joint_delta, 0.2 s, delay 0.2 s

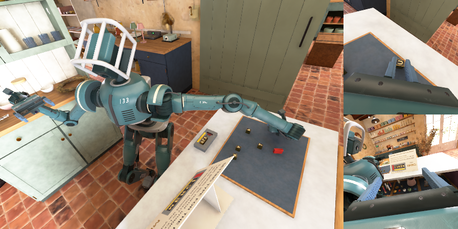R joints 7 49 49 122 -39 89 -25, 277 -296 1145, 22 97 -7, 97 -23 -4, 110. L joints 91 107 -139 32 -98 89 119, -178 778 845, -81 -15 -57, -19 98 0, 22. Torso joints 313. Base. Camera 599 494 1516, -71 -31 -64, -31 94 -11

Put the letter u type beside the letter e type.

L477504526509498503501490 B500500500
